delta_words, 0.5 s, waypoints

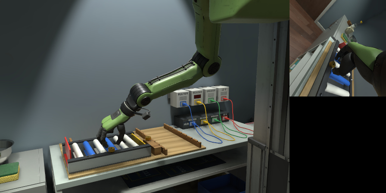R -134 337 887, -11 93 35, -95 0 -31, 32, tips 16 24 124, 23 70 125, 6 72 125, -10 41 66. Base. Camera 437, 0 18 98, 100 3 0

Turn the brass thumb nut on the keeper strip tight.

R down 5 close 2t499500500i501499500m500497500r500500500 B500500500
